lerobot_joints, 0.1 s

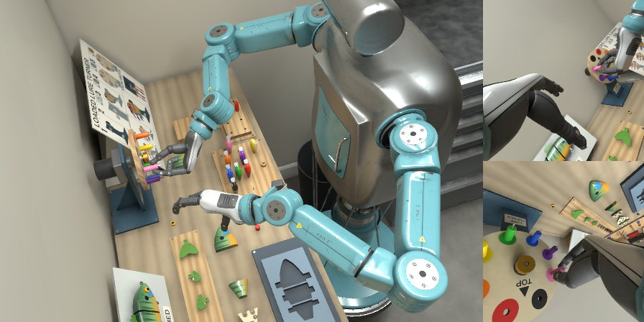R joints 80 29 -83 107 20 -54 -62, 612 -31 223, 100 2 1, 0 71 -71, 1, tips 16 35 124, 16 58 125, 7 44 63. L joints 83 67 -73 124 47 -39 44, 535 186 264, 45 -25 -86, -74 43 -51, 96, tips 15 12 123, 21 -106 124, 4 -106 125. Torso joints 331. Base. Camera 550 783 1182, -13 -61 -78, -95 29 -8
{"right_j1.pos": 80.4, "right_j2.pos": 29.0, "right_j3.pos": -83.4, "right_j4.pos": 107.0, "right_j5.pos": 19.8, "right_j6.pos": -54.1, "right_j7.pos": -62.5, "right_grip.pos": 2, "right_thumb_x.pos": 15.5, "right_thumb_y.pos": 34.6, "right_thumb_z.pos": 123.8, "right_index_x.pos": 15.9, "right_index_y.pos": 58.1, "right_index_z.pos": 124.8, "right_middle_x.pos": 6.6, "right_middle_y.pos": 44.1, "right_middle_z.pos": 63.1, "left_j1.pos": 82.7, "left_j2.pos": 66.8, "left_j3.pos": -72.8, "left_j4.pos": 124.0, "left_j5.pos": 46.9, "left_j6.pos": -39.0, "left_j7.pos": 44.2, "left_grip.pos": 100, "left_thumb_x.pos": 15.2, "left_thumb_y.pos": 12.0, "left_thumb_z.pos": 123.1, "left_index_x.pos": 21.2, "left_index_y.pos": -105.7, "left_index_z.pos": 124.2, "left_middle_x.pos": 4.1, "left_middle_y.pos": -106.2, "left_middle_z.pos": 125.3, "t1.pos": 331.4, "forward.pos": 0.0, "left.pos": 0.0, "turn_left.pos": 0.0}

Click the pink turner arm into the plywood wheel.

{"right_j1.pos": 80.6, "right_j2.pos": 28.8, "right_j3.pos": -83.4, "right_j4.pos": 105.8, "right_j5.pos": 20.2, "right_j6.pos": -53.1, "right_j7.pos": -62.9, "right_grip.pos": 0, "right_thumb_x.pos": 16.4, "right_thumb_y.pos": 46.5, "right_thumb_z.pos": 120.3, "right_index_x.pos": 17.8, "right_index_y.pos": 45.9, "right_index_z.pos": 120.5, "right_middle_x.pos": 6.5, "right_middle_y.pos": 44.1, "right_middle_z.pos": 63.0, "left_j1.pos": 82.7, "left_j2.pos": 66.8, "left_j3.pos": -72.8, "left_j4.pos": 124.0, "left_j5.pos": 46.9, "left_j6.pos": -39.0, "left_j7.pos": 44.2, "left_grip.pos": 100, "left_thumb_x.pos": 15.2, "left_thumb_y.pos": 12.0, "left_thumb_z.pos": 123.1, "left_index_x.pos": 21.2, "left_index_y.pos": -105.7, "left_index_z.pos": 124.2, "left_middle_x.pos": 4.1, "left_middle_y.pos": -106.2, "left_middle_z.pos": 125.3, "t1.pos": 331.4, "forward.pos": 0.0, "left.pos": 0.0, "turn_left.pos": 0.0}
